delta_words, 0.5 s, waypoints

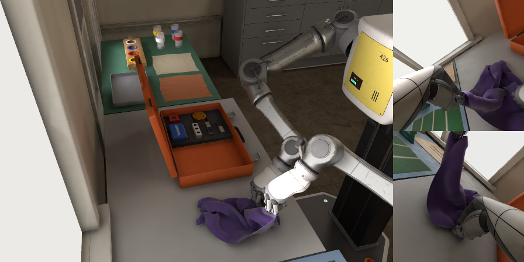R 234 922 760, 0 100 0, -89 -1 -45, 0, tips 18 47 134, 17 62 135, 7 48 74, -11 44 66. L 222 765 610, 0 100 1, 93 0 38, 0, tips 18 -46 134, 18 -57 136, 7 -48 68, -11 -47 60. Base. Camera 938, 0 62 79, 100 0 0

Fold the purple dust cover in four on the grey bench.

R left 1 up 22 tipaway 0t506542475i509461476m500500494r500502495 L right 0 tipaway 0 open 1t505460476i509543472m500500500r500501500 B499501500
